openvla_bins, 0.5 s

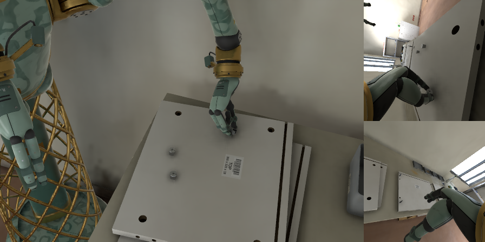R -217 48 602, -2 69 73, 45 66 -61, 81, tips 13 -10 103, 18 89 104, 3 90 105. L 110 17 949, 39 80 46, 53 -60 60, 4, tips 12 -27 105, 13 -49 106, 5 -37 60. Camera 754, 2 -69 -73

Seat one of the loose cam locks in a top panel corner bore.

128 128 128 128 128 128 255 128 128 128 128 128 128 128 128 128 113 122 120 153 70 158 0 128 128 128 128 128 128 128 128 124
